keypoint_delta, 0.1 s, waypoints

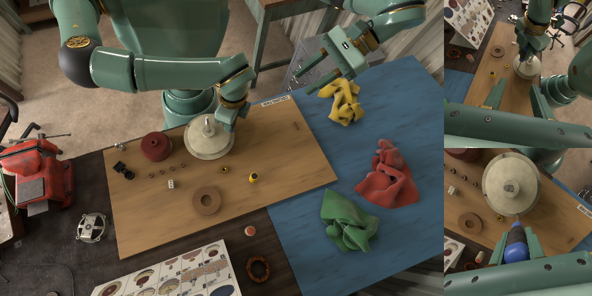R 27 576 316, 1 100 0, 43 0 90, 29. L 207 441 359, -67 70 -23, -33 0 95, 45. Base. Camera 801, 0 93 38, 100 0 0

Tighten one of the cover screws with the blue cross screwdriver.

R498500501532500505468500491 L501500500500501499501501499 B500500500
